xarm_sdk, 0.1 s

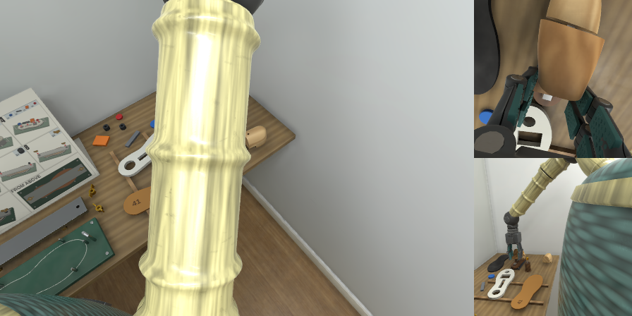R 787 -53 78, -5 1 -100, -70 -72 2, 47. Base. Camera 179 -310 755, 53 13 -84, 12 -99 -7
arm.set_servo_cartesian([786.8, -52.5, 77.8, 178.6, 2.4, -44.3])
arm.set_gripper_position(355)
base.move(0.0, 0.0, 0.0)

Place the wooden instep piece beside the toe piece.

arm.set_servo_cartesian([788.3, -54.6, 66.6, 179.1, 1.7, -44.8])
arm.set_gripper_position(240)
base.move(-0.1, 0.0, 0.0)
